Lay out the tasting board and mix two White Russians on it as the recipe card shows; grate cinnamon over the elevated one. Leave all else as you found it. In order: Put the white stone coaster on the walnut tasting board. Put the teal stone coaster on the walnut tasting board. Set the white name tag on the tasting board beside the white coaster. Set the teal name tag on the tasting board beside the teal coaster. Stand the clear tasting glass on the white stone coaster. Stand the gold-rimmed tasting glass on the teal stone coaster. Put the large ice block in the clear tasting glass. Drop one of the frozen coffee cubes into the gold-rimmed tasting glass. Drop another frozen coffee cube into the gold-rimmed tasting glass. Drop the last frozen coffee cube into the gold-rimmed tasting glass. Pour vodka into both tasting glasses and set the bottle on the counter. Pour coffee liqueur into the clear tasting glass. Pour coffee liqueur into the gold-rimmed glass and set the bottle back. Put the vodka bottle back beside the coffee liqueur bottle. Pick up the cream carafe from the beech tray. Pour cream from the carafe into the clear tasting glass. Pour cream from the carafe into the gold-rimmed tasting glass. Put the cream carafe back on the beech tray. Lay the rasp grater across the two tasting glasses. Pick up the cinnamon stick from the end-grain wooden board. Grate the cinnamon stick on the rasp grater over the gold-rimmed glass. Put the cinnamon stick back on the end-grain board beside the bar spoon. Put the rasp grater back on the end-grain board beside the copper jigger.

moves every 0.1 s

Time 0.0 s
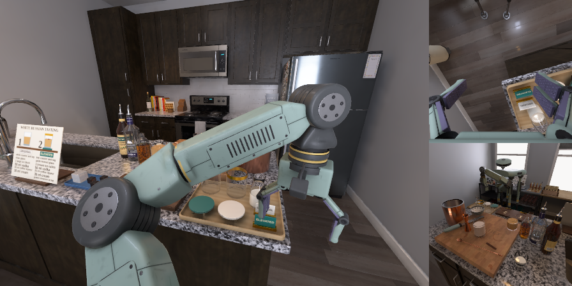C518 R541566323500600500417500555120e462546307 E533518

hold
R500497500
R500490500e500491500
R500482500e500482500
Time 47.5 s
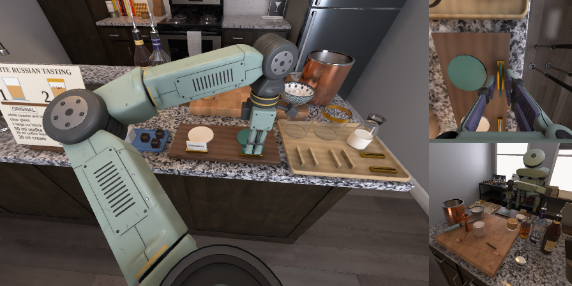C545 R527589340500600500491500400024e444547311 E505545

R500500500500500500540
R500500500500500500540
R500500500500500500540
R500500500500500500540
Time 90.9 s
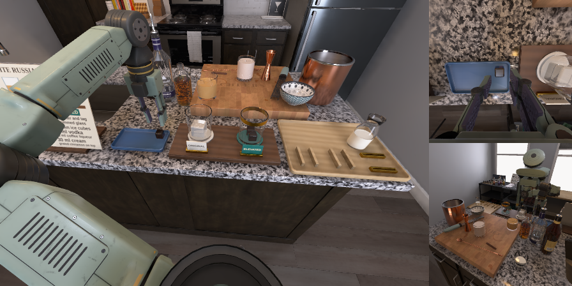C545 R451583365501600500599499489036e422548283 E505545

R499507500
hold
hold
hold
R500505500
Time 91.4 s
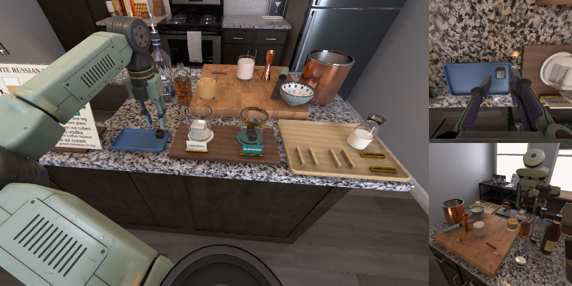C545 R451585365500600500599500489036e422549283 E505545

R500511500500499501500
R500519500
R500522500500499500500
R499519500500499500500
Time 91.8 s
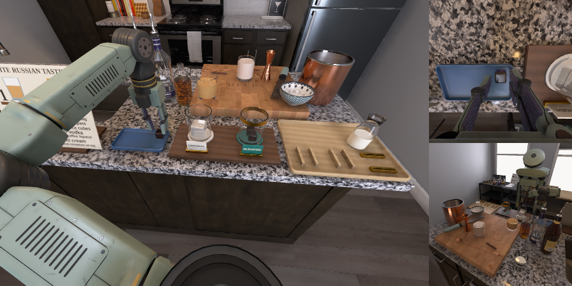C545 R451592365500600500600500490036e421552282 E505545

R499511500
R500505500
hold
hold
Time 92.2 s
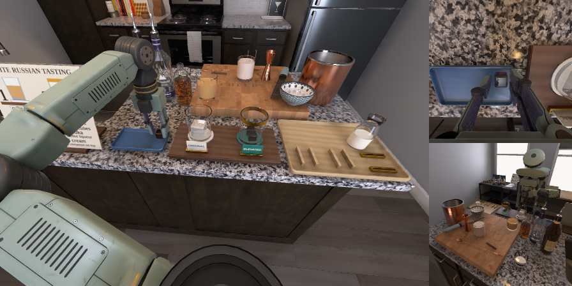C545 R450595365500600500600500491036e420554282 E505545

hold
R500500500500500500480
hold
hold
hold
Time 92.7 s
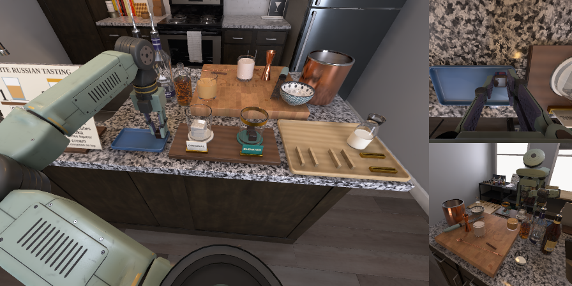C545 R450595365500600500600500491026e420554282 E505545

hold
hold
hold
hold
R500497500
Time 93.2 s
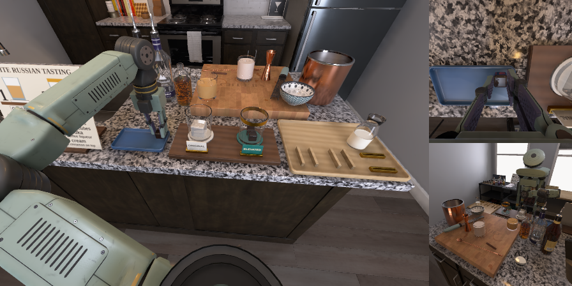C545 R450595365500600500600500491025e420554282 E505545

R501492500
R501483500
R500472499
R500464499
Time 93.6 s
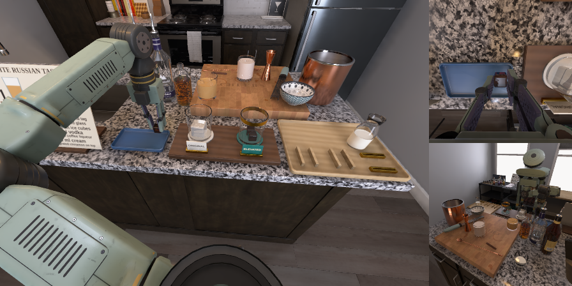C545 R450586365500600500600500491025e421550282 E505545

R500459500
R501458500
R502457500
R509463499
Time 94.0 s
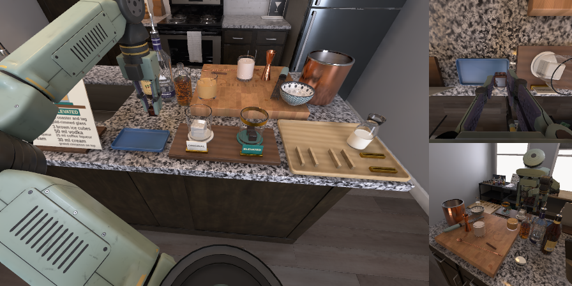C545 R451571365500600500600500491025e425542284 E505545

R519471499
R532482498
R544492497
R553498496
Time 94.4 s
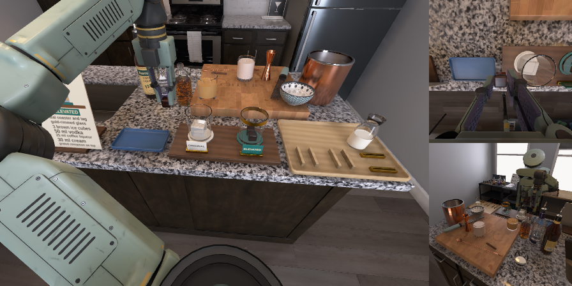C545 R466562363499600500600501491025e430536287 E505545

R556500496
R558501496
R557500496
R557500496
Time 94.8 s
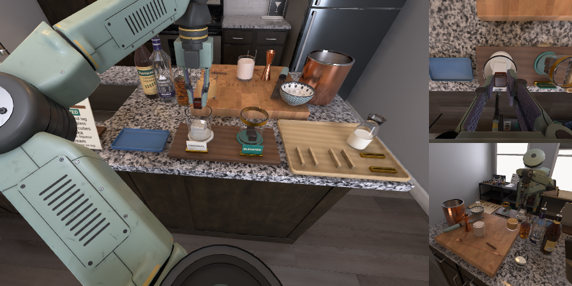C545 R487562362499600500600501491025e437532294 E505545

R558500495
R557501496e524496523
R558500496e525506531
R552502496e524507529
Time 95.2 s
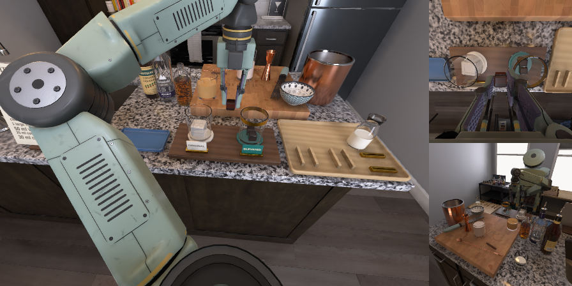C545 R514562360499600500600501491025e447530304 E505545

R544505496
R528511498
R514516499
R503517500
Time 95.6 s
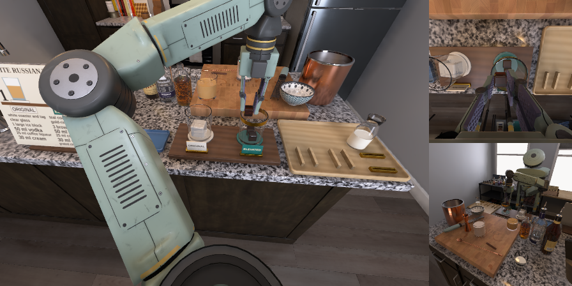C545 R524567359499600500600501491025e453532311 E505545

R499512501
R499506500
hold
R500501500
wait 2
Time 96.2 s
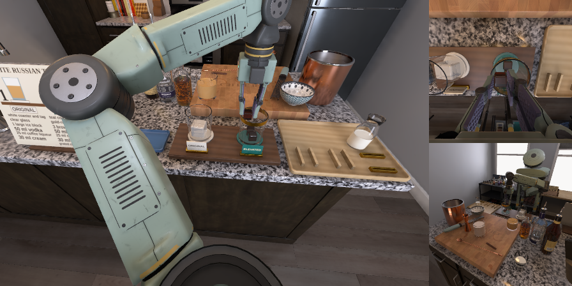C545 R524570359500600500600500491025e452533311 E505545

R500500500500500500515
hold
hold
hold
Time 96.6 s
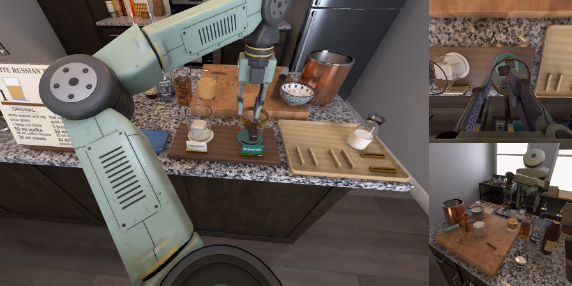C545 R524570359499600500600501491034e452533311 E505545

hold
hold
R500499500
hold
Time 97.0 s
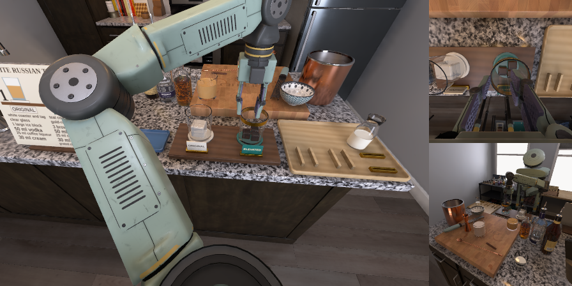C545 R524570359499600500600501491040e452533311 E505545

R500496500
R500490500
R500486500
R500485500
